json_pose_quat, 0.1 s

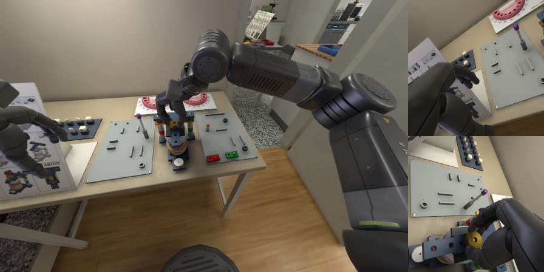R 499 2 970, 0 0 -100, 61 79 0, 20, tips 14 28 124, 24 62 125, 6 65 125, -10 43 56, -22 42 51. L 394 248 1013, 1 0 -100, -99 -17 -1, 74, tips 15 -2 124, 24 -91 126, 7 -92 125, -10 -40 66, -21 -39 59. Base. Camera 172 -16 1248, 67 -16 -72, -20 -98 4
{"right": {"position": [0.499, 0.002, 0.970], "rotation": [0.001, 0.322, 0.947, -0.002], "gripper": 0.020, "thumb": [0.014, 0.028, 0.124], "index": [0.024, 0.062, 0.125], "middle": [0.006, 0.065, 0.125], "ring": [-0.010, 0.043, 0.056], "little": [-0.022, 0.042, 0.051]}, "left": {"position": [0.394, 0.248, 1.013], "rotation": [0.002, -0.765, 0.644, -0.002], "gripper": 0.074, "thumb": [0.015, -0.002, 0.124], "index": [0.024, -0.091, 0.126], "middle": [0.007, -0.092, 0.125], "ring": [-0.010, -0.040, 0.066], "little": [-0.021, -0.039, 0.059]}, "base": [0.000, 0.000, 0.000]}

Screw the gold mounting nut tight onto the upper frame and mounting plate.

{"right": {"position": [0.500, 0.001, 0.970], "rotation": [0.001, 0.442, 0.897, -0.003], "gripper": 0.004, "thumb": [0.019, 0.047, 0.118], "index": [0.022, 0.054, 0.122], "middle": [0.006, 0.053, 0.120], "ring": [-0.010, 0.043, 0.055], "little": [-0.021, 0.041, 0.051]}, "left": {"position": [0.393, 0.248, 1.013], "rotation": [0.003, -0.765, 0.644, -0.002], "gripper": 0.075}}
